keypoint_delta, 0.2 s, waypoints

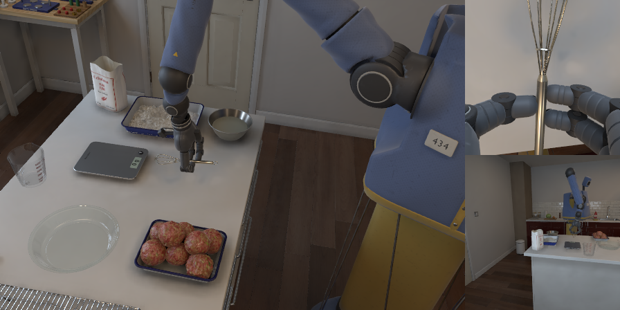R -73 919 1093, 19 97 14, 18 -18 97, 5, tips 0 -16 158, 15 12 160, -15 12 159. Base. Camera 1890, 4 62 78, 100 -6 0

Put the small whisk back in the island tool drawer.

R508517487457503481450510472t500511493i500491496m500492496 B500500501
